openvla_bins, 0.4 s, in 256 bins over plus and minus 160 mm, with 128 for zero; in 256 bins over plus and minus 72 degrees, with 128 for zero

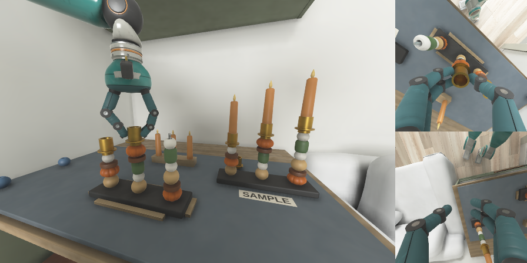R 254 -59 45, 1 98 19, -91 -7 41, 34, tips 0 -26 146, 12 25 147, -12 25 147. L -149 -3 308, 0 98 18, -93 7 -36, 24, tips 0 22 145, 12 -21 147, -12 -18 146. Base. Head 46 11. Camera 245, 0 -98 -19

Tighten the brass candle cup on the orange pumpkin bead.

128 128 128 128 128 128 69 128 128 128 128 128 128 128 128 128 128 128 128 128 128 128 69 128 132 128 128 127 128 128 123 128 128 128 128 128 128
